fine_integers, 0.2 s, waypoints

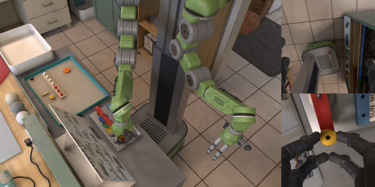R 514 179 86, -1 0 -100, -94 35 0, 20, tips 18 -17 146, 18 18 146, -18 7 143, -18 -7 142. L 245 556 125, 0 0 -100, 96 -29 0, 126, tips 18 74 147, 18 -74 147, -18 -74 147, -18 74 147. Base. Camera 905 618 1135, -48 -42 -77, -68 73 2
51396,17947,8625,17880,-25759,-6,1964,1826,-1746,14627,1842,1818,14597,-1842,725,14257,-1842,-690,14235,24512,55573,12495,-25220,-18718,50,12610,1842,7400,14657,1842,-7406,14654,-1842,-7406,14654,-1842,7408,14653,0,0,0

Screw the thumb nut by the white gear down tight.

52157,17344,8669,10411,-29603,54,520,1889,-844,14313,1842,645,14172,-1842,654,14163,-1842,-605,14171,24516,55567,12491,-25212,-18712,66,12610,1842,7401,14657,1842,-7408,14654,-1842,-7407,14654,-1842,7409,14653,0,0,1
